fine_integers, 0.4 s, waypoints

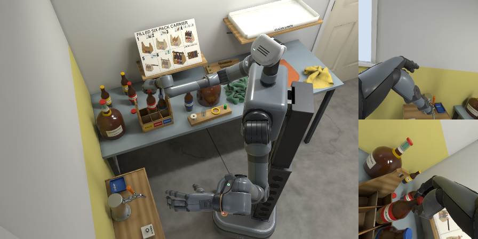R 717 -231 261, 19 -31 -93, 98 -4 21, 19, tips 16 30 123, 25 64 124, 6 66 124, -14 43 56. L 313 513 554, 70 -46 -55, -69 -64 -34, 96, tips 17 13 122, 29 -106 123, 6 -107 125, -18 -107 121. Base. Camera 153 973 1565, 19 -61 -77, -97 -24 -6
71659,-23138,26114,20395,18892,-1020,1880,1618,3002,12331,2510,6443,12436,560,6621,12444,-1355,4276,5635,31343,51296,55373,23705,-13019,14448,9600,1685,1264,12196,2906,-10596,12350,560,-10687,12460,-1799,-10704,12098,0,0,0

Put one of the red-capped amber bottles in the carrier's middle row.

71818,-23308,24897,20518,19029,-1084,377,1953,5591,11389,2412,5120,11996,560,5464,11928,-1338,4218,5676,31240,51310,55393,23701,-13019,14461,9600,1684,1261,12196,2905,-10594,12350,560,-10686,12460,-1799,-10705,12098,0,-1,-2
